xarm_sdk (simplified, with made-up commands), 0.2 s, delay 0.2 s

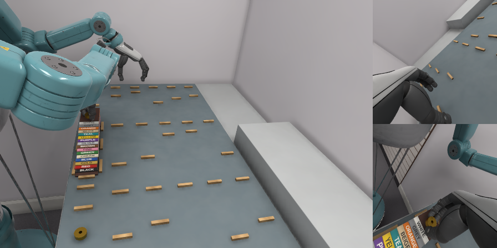R 335 118 83, 2 -1 -100, -42 91 -2, 17, tips 14 30 124, 24 63 125, 7 62 125. L 483 359 103, 0 -1 -100, -100 0 0, 66, tips 15 -7 124, 21 -87 126, 4 -87 125. Base. Camera 413 -629 512, 26 81 -52, 97 -24 10
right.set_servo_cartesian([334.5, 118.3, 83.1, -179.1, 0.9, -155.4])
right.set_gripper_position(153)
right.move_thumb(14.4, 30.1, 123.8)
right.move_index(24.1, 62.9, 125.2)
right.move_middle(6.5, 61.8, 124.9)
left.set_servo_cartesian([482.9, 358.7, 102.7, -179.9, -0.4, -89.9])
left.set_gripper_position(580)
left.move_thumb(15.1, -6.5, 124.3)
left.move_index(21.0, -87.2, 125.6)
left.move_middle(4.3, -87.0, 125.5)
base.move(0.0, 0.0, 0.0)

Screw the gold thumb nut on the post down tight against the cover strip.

right.set_servo_cartesian([332.4, 118.8, 82.7, -180.0, 0.7, -198.7])
right.set_gripper_position(18)
right.move_thumb(16.9, 38.5, 121.8)
right.move_index(22.8, 58.4, 124.0)
right.move_middle(6.5, 58.3, 123.8)
left.set_servo_cartesian([482.8, 358.9, 102.8, -179.9, -0.3, -89.9])
left.set_gripper_position(579)
left.move_thumb(14.9, -6.5, 124.2)
left.move_index(20.9, -87.4, 125.6)
left.move_middle(4.4, -86.8, 125.5)
base.move(0.1, -0.1, 0.0)
